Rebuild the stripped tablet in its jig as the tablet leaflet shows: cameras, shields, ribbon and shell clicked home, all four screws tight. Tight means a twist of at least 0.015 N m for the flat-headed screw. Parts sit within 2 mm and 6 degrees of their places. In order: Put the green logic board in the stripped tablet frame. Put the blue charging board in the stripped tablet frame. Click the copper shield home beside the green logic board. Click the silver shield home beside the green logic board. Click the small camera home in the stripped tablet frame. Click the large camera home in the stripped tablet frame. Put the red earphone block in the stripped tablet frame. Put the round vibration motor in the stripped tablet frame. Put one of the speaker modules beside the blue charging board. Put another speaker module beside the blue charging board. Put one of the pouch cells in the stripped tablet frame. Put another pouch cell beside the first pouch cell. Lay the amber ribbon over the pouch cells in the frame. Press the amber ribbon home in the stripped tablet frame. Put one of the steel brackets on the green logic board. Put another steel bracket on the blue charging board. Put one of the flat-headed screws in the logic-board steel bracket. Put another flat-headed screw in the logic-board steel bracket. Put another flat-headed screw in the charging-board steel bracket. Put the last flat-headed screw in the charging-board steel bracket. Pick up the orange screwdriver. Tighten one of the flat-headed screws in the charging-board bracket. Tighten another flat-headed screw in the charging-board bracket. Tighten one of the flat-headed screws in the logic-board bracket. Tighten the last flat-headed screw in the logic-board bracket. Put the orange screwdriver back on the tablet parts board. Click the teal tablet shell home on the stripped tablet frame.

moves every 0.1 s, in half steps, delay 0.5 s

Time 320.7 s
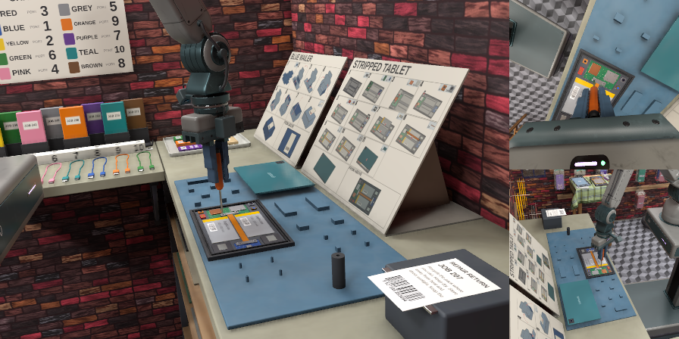C516 R478571478500600500574500567015e439441443

R498512500500538502500
R498512500500560500500
R498512500498586500500
R498512500500600502500
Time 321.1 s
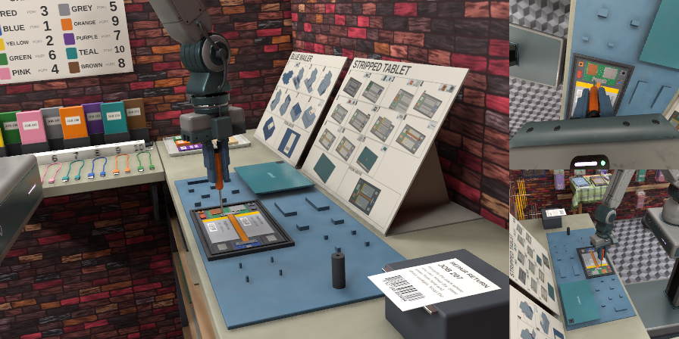C516 R478571478500600500588500547015e438441445

R500512500500598502500
R500512500500574502500
R500512500500550500500
R498512500500538500500
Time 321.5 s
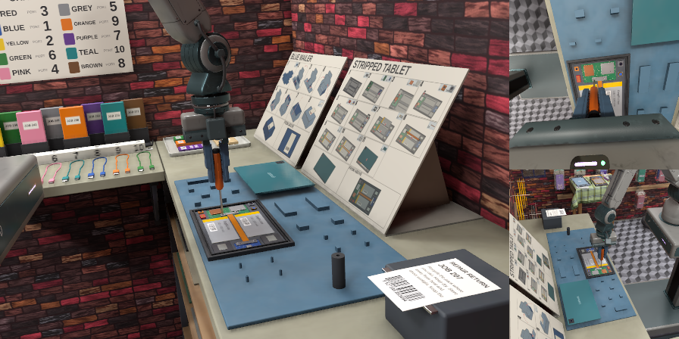C516 R478571478500600500600500506015e435440449

R498512500500534500500
R498512500500534502500e496508520
R498512500500534502500
R498512500500534502500
